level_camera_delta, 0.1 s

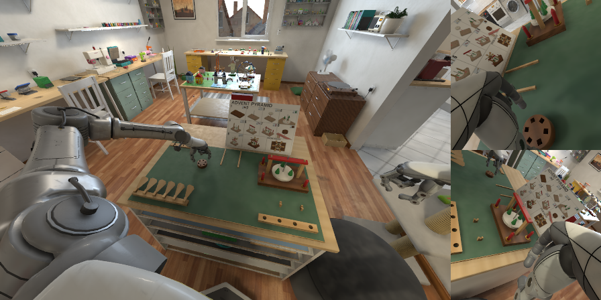R 523 408 260, 0 100 0, -51 0 86, 6, tips 17 35 123, 18 67 124, 7 47 80, -11 44 71. L -133 589 595, 0 100 1, -95 0 -30, 45, tips 12 -9 134, 16 -93 136, 7 -47 80, -11 -43 72. Base. Camera 649, 0 66 75, 100 0 0

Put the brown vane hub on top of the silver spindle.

R501500500500500500499t500501500i500499500m500500500r500500500 L499510499499500500499t500500500i500500500m500500500r500500500 B500500500
